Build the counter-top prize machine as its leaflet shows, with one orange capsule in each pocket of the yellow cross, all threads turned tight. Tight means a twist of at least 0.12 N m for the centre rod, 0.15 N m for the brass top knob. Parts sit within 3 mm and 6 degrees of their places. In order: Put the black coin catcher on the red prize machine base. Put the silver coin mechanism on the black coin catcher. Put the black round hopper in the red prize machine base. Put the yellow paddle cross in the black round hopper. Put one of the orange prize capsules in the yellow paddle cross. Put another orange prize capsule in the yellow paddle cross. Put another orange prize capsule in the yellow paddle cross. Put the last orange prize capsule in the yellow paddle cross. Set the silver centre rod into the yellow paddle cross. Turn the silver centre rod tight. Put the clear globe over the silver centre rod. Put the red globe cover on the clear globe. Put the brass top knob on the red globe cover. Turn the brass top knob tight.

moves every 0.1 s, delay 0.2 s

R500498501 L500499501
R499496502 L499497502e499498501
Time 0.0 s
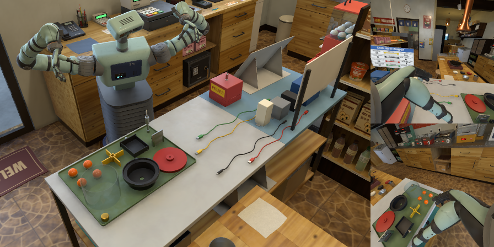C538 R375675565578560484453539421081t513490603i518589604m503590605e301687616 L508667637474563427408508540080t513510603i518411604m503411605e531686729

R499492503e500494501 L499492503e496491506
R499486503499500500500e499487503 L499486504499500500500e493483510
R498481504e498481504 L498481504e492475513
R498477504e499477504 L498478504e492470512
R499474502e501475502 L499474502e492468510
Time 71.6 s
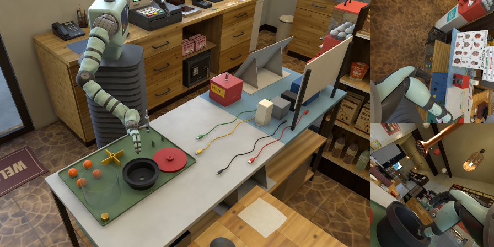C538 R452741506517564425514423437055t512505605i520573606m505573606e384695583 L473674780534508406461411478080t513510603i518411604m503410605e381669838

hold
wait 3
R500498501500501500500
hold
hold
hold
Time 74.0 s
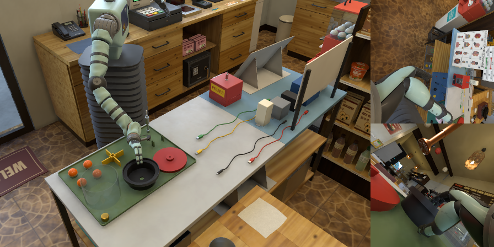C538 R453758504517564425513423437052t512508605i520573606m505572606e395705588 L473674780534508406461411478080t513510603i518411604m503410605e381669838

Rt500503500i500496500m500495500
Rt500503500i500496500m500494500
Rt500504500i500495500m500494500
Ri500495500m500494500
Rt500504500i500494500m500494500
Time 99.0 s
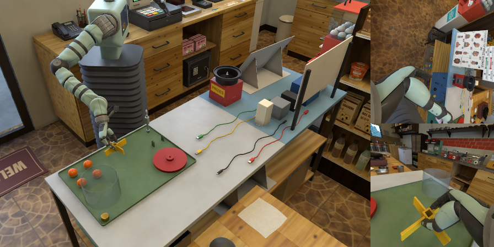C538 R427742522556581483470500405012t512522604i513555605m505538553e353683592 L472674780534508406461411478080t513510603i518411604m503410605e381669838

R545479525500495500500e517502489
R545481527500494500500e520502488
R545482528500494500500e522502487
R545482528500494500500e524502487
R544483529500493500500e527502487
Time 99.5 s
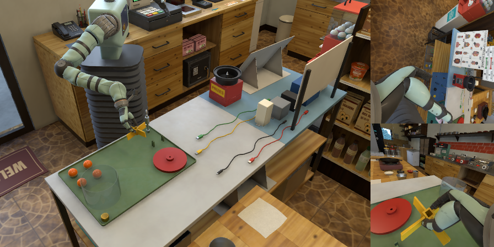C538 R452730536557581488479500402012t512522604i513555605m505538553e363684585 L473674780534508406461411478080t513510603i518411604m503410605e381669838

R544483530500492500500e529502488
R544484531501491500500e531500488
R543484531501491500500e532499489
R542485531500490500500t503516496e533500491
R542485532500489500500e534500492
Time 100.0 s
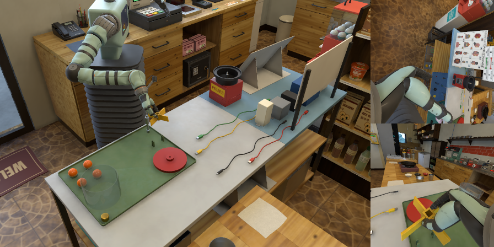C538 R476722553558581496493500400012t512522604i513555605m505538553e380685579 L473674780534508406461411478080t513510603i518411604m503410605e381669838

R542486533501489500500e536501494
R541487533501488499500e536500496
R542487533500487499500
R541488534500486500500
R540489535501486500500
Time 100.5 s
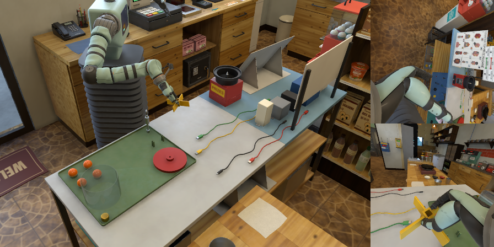C538 R499715572558581508514499401012t514522604i514554605m505538553e400685576 L473674780534508406461411478080t513510603i518411604m503410605e381669838

R539490536501486499500
R539491537501485499500
R538492538501484500500
R538492539500484500500
R537493540500484499500
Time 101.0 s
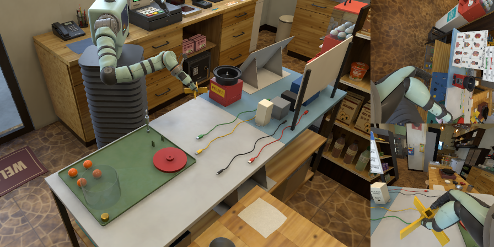C538 R522710592553581523539500408012t514522604i514554605m505538553e421689581 L473675780534508406461411478080t513510603i518411604m503410605e381669838

R536494541501484499500
R535495541501483499500
R534496542501483499500
R533497543500483499500
R532497544500483499500
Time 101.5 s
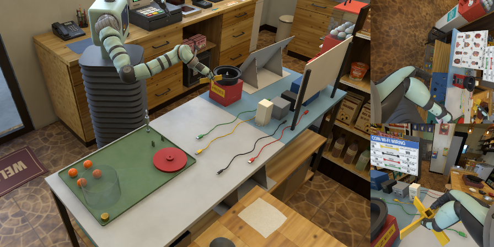C538 R542707615544581538565500424012t514522604i514554605m505538553e441690591 L473675780534508406461411478080t513510603i518411604m503410605e381669838

R531499544501483499500
R531501544501482500500
R529504544501483500500
R526507541500484499500
R518510530500488499500t501516495
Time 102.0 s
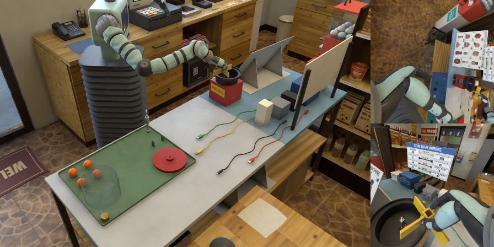C538 R559708640529581550586500450012t514522604i514554605m505537553e459688606 L473675780534508406461411478080t513510603i518411604m503410605e381669838

R509511516501494499500
R503507506501498499500
hold
hold
hold
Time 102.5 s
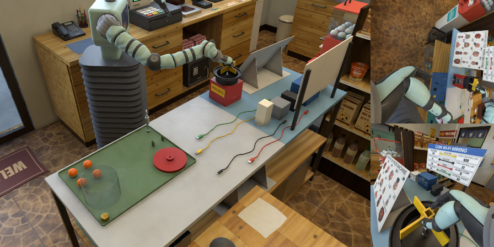C538 R566712652522581554593500463012t514522604i514554605m505537553e464687614 L473675780534508406461411478080t513510603i518411604m503410605e380670838

hold
hold
R498498499
R497498499
hold
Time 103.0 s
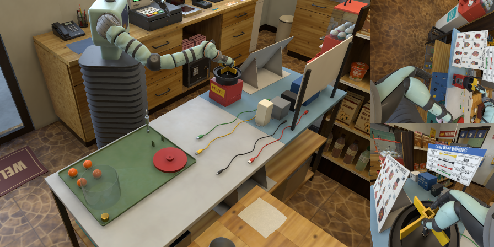C538 R566712652522581554593500463012t514522604i514554605m505537553e464688614 L473675780534508406461411478080t513510603i518411604m503410605e380670838

R498498499
hold
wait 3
Rt500516495
hold
hold
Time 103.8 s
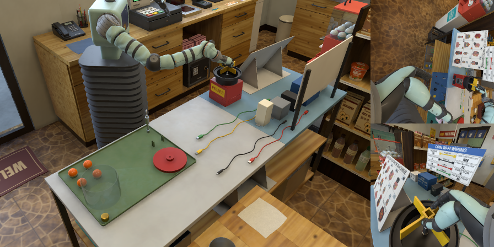C538 R566712652522581554593500463012t514522604i514554605m505537553e464688613 L473675780534508406461411478080t513510603i518411604m503410605e380670838

R499499499499500500500
R499501499497500501500
R499503500495500502500
R499504500494501502500
R500504500494501502500
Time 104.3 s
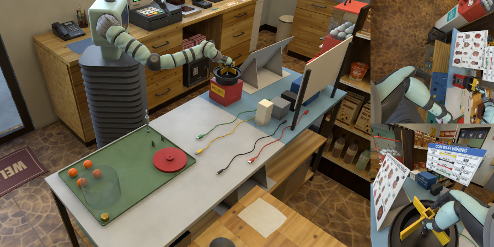C538 R566714652521584551593500463012t513522604i514555605m505537553e465687614 L473675780534508406461411478080t513510603i518411604m503410605e380670838

R500503500494501502500
R499503500496500502500
R498504499498500501500
R499504499
R499504499
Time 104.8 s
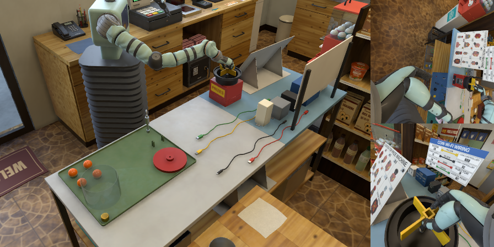C538 R566717652518588543592499462012t513522604i514555605m505537553e466687616 L473675780534508406461411478080t513510603i518411604m503410605e380670838

R499504499
R499504499
R499504499500500500500
R499504500
R499504500
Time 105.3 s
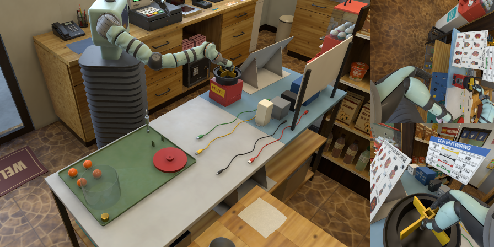C538 R566720652518588543592500462012t513522604i514554605m505537553e466688617 L473675780534508406461411478080t513510603i518411604m503410605e380670838

R499504499
R498504499
R498504499
R499504499
R499504499
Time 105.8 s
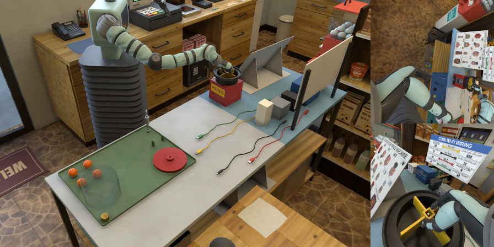C538 R566723652518588543592499462012t513522604i514554605m505537553e465689618 L473675780534508406461411478080t513510603i518411604m503410605e380670838

R499504499
R499504499
R499504499
R499504499
R499503499
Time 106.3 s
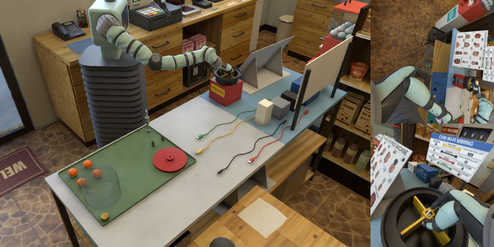C538 R566726652518588543592499462012t513522604i514554605m505537553e465690618 L473675780534508406461411478080t513510603i518411604m503410605e380670838

hold
hold
Rt502514496i501487496
Rt501506499i501494499
Rt500499500i501500500
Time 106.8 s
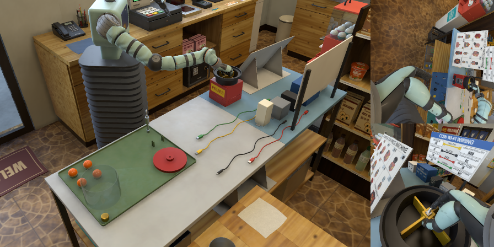C538 R566727652518588543592500462012t513522604i513554605m505537553e465690619 L473675780534508406461411478080t513510603i518411604m503410605e380670838

Ri501501500
Rt500499500i500501500
Rt500498500i500502500
Rt500496500i500505500
Rt500493500i500508500m500499504
Rt500495500i499506500m500499506
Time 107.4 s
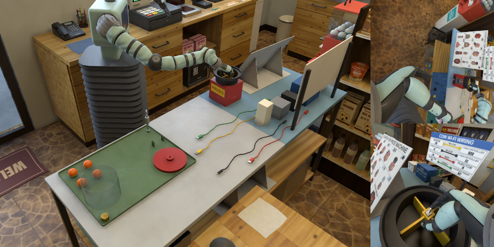C538 R566727652518588543592499462018t513518604i514558606m505537553e465690619 L473675780534508406461411478080t513510603i518411604m503410605e380670838

Rt500498500m500499506
Rm500500505
hold
hold
R498493499m500500501
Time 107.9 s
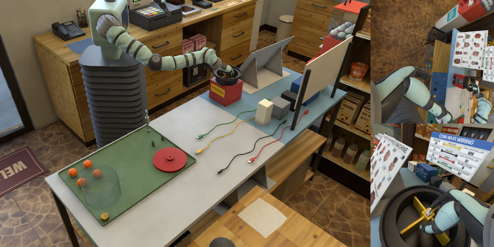C538 R566727652518588543592499462024t513514604i513564606m505536561e465690619 L473675780534508406461411478080t513510603i518411604m503410605e380670838

R498485499
R499473499e504487494
R499463500
R498459500
R498460499
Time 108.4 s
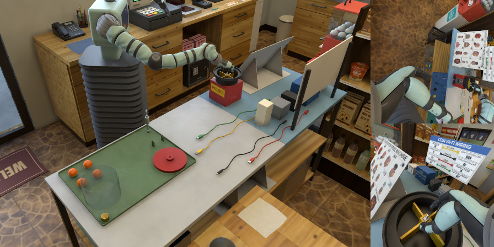C538 R566717652519588543592499462024t513514604i513564606m505536562e466686616 L473675780533508406461411478080t513510603i518411604m503410605e380669838

R499468499
R500479499
R500489500
hold
hold
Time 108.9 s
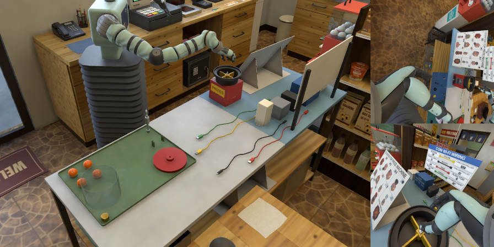C538 R566703652518588543592499462024t513514604i513564606m505536562e468680615 L473675780534508406461411478080t513510603i518411604m503410605e380669838

hold
B499499497
B497495487
R498498498 B494491472
R497498496500500500500 B491487459
B488482448
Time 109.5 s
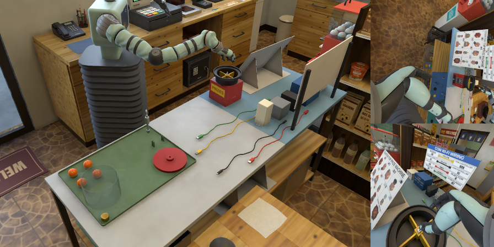C538 R564703647519589542591499459024t513514604i513564606m505536562e462680609 L474675777531508405460411480080t513510603i518411604m503410605e385669837

B486479438
B485478432
B484477429
B483476429
R499498501 B484478432
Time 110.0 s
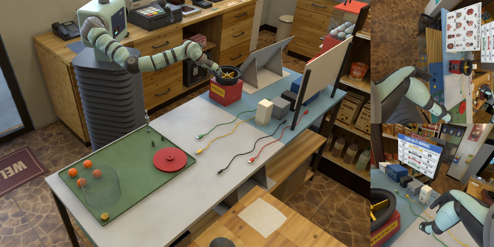C538 R537703599528589537580500440024t513514604i513564606m505536562e429680586 L479674747509508401457411489080t513510603i518411604m503410605e407669825

B486480439
B489483448
B491487460
B494491473
B497495487
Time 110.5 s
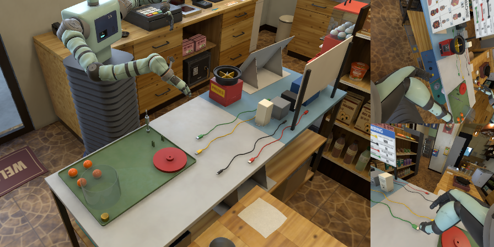C538 R500703559536588530564499423024t513514604i513564606m505536562e395680572 L477674716486508401455411499080t513510603i518411604m503410605e425669811

hold
hold
hold
hold
hold
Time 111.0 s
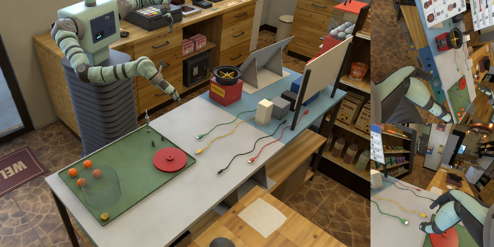C538 R494703555537589528561500421024t513514604i513564606m505536562e391680571 L477675712482508402455411501080t513510603i518411604m503410605e426669809

hold
hold
hold
hold
R492496494498498499500
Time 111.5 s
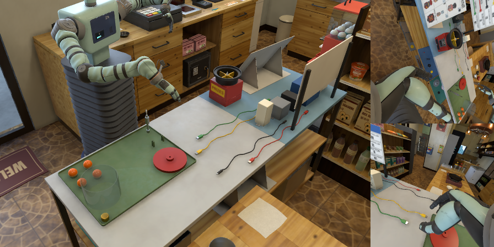C538 R494703555537589528561499421024t513514604i513564606m505536562e391680571 L477675712482508402455411501080t513510603i518411604m503410605e426669809

R484496486496495498500
R473502477493493497500
R464508470490491495500t500498500i500502500
R460512468489490495500t500492500i500508500
R459515469488490496500
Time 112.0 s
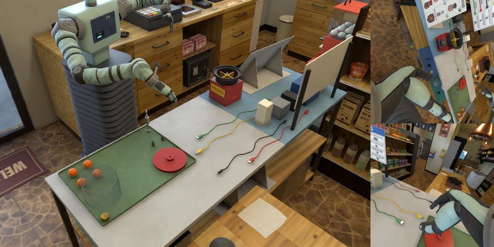C538 R486703547538589523567491427024t513514604i513564606m505536562e379683566 L477675712482508402455411501080t513510603i518411604m503410605e426669809

R459517471488491498500
R458517473488492499500
R458517475488492499500
R458518475489492500500
R457518476490493502500
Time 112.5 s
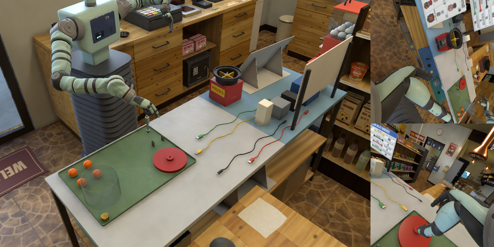C538 R463713530540591509578472444036t513506604i513572606m505536562e356686562 L477675712482508402455411501080t513510603i518411604m503410605e426669809

R456518477491494503500
R456519479492494504500
R456519481493493506500
R456519482494493507500
R456518482495494508500
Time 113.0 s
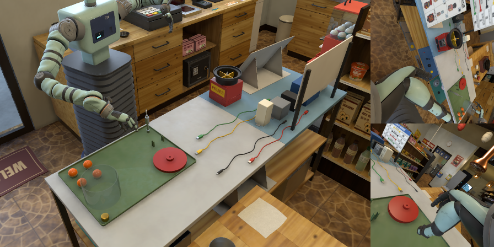C538 R440724517535594498585467460036t513506604i513572606m505536562e340686562 L477675712482508402455411501080t513510603i518411604m503410605e426669809

R456519484497495509500
R455520485498495510500
R454520486499495511500
R455519487501495512500
R456519488503496512500
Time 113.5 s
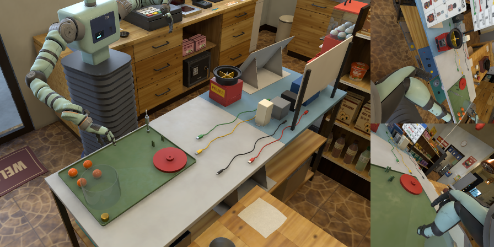C538 R415735507520598494594479472036t513506604i513572606m505536562e332686564 L477674712482508402455411501080t513510603i518411604m503410605e426669809

R459518490503496511500
R470514494503497509500
R481510497502499506500
R491504499
R497500500500500502500
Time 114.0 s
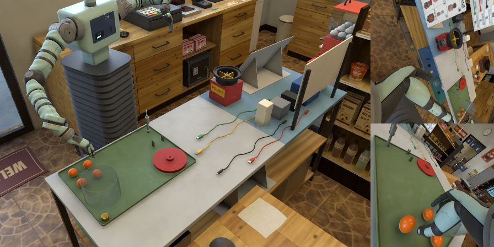C538 R394746502502600500598498479036t513506604i513572606m505536562e332686564 L477674712482508402455411500080t513510603i518411604m503410605e426669809

hold
R500498500500500500500
hold
R500498501
hold
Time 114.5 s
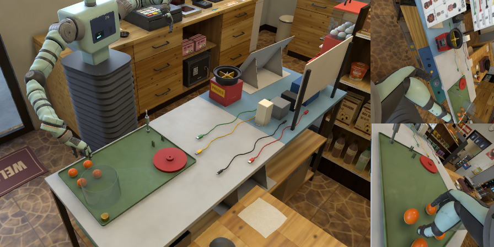C538 R392747501500600500598500479036t513506604i513572606m505536562e333686564 L477674712482508402455411501080t513510603i518411604m503410605e426669809

hold
hold
hold
hold
R500498501
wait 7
R500503503
R501509506
